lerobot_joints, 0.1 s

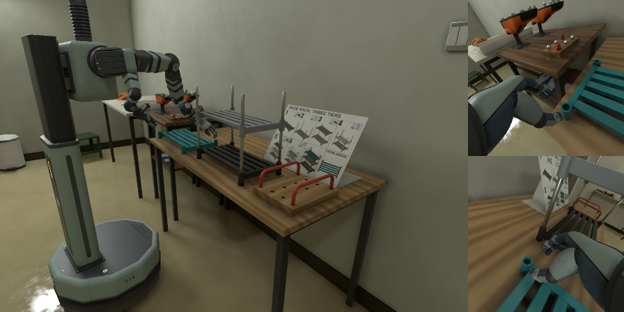R joints 95 -10 24 72 64 5 98, 575 -191 781, 49 -1 -87, -2 -100 0, 40, tips 12 13 104, 20 66 105, 5 65 105, -8 34 55. L joints 98 24 29 122 55 66 74, 448 228 783, 44 -33 -83, -59 -81 1, 40, tips 13 -13 104, 20 -65 105, 5 -66 105, -9 -34 55. Torso joints 726. Base. Camera -325 -1273 1147, 67 67 -33, 71 -70 1
{"right_j1.pos": 95.2, "right_j2.pos": -10.3, "right_j3.pos": 24.4, "right_j4.pos": 72.3, "right_j5.pos": 64.3, "right_j6.pos": 4.5, "right_j7.pos": 98.0, "right_grip.pos": 49, "right_thumb_x.pos": 12.0, "right_thumb_y.pos": 13.2, "right_thumb_z.pos": 104.4, "right_index_x.pos": 19.8, "right_index_y.pos": 65.5, "right_index_z.pos": 105.4, "right_middle_x.pos": 5.0, "right_middle_y.pos": 65.5, "right_middle_z.pos": 105.0, "right_ring_x.pos": -8.2, "right_ring_y.pos": 33.8, "right_ring_z.pos": 55.3, "left_j1.pos": 97.9, "left_j2.pos": 23.9, "left_j3.pos": 29.4, "left_j4.pos": 121.7, "left_j5.pos": 54.6, "left_j6.pos": 65.8, "left_j7.pos": 73.8, "left_grip.pos": 49, "left_thumb_x.pos": 12.7, "left_thumb_y.pos": -13.2, "left_thumb_z.pos": 104.0, "left_index_x.pos": 19.7, "left_index_y.pos": -65.5, "left_index_z.pos": 105.5, "left_middle_x.pos": 5.3, "left_middle_y.pos": -65.6, "left_middle_z.pos": 105.0, "left_ring_x.pos": -8.7, "left_ring_y.pos": -34.0, "left_ring_z.pos": 55.2, "t1.pos": 725.5, "forward.pos": 0.0, "left.pos": 0.0, "turn_left.pos": 0.0}

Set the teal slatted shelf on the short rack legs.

{"right_j1.pos": 89.6, "right_j2.pos": -11.4, "right_j3.pos": 21.6, "right_j4.pos": 63.4, "right_j5.pos": 61.8, "right_j6.pos": 3.5, "right_j7.pos": 94.4, "right_grip.pos": 50, "right_thumb_x.pos": 12.1, "right_thumb_y.pos": 12.9, "right_thumb_z.pos": 104.4, "right_index_x.pos": 19.7, "right_index_y.pos": 65.6, "right_index_z.pos": 105.4, "right_middle_x.pos": 5.0, "right_middle_y.pos": 65.5, "right_middle_z.pos": 105.0, "right_ring_x.pos": -8.2, "right_ring_y.pos": 33.6, "right_ring_z.pos": 55.0, "left_j1.pos": 93.9, "left_j2.pos": 20.9, "left_j3.pos": 29.6, "left_j4.pos": 115.5, "left_j5.pos": 51.0, "left_j6.pos": 64.6, "left_j7.pos": 71.9, "left_grip.pos": 50, "left_thumb_x.pos": 12.8, "left_thumb_y.pos": -13.0, "left_thumb_z.pos": 104.1, "left_index_x.pos": 19.7, "left_index_y.pos": -65.5, "left_index_z.pos": 105.5, "left_middle_x.pos": 5.3, "left_middle_y.pos": -65.6, "left_middle_z.pos": 105.0, "left_ring_x.pos": -8.7, "left_ring_y.pos": -33.9, "left_ring_z.pos": 54.7, "t1.pos": 725.4, "forward.pos": 0.0, "left.pos": 0.0, "turn_left.pos": 0.0}
